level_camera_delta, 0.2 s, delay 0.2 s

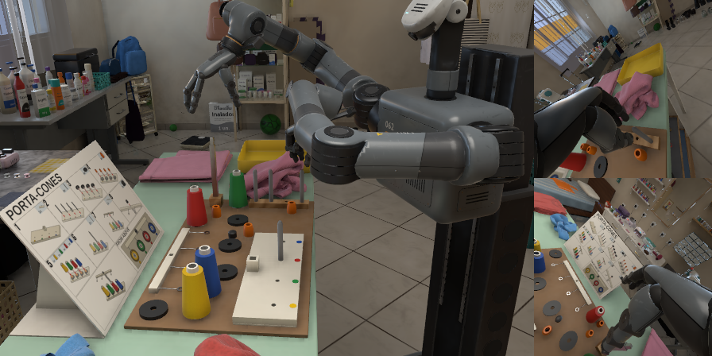R -140 282 1203, 0 100 0, -95 0 -32, 96, tips 17 -13 122, 29 106 123, 6 107 125, -18 107 121. L 88 461 1284, -4 100 6, 52 7 -85, 21, tips 16 -28 124, 25 -65 124, 6 -66 124, -13 -40 66. Camera 623, -1 37 93, 100 3 0

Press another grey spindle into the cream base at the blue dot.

R500500500 L500516507500512500500t500500500i500500500m500500500r500500500
